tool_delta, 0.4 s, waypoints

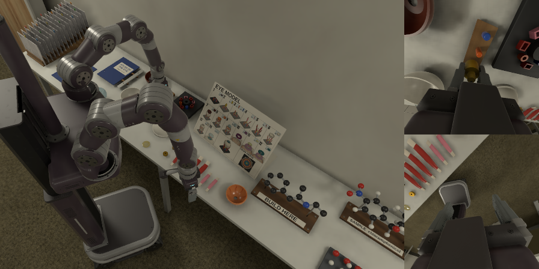R -18 1069 541, 0 100 0, 37 0 -93, 94. L -193 1221 1187, -1 100 0, 82 0 -58, 32. Base. Camera 1275, 3 80 60, 100 -4 0

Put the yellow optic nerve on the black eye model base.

R500500500500500500500 L501502464500500500490 B500500500
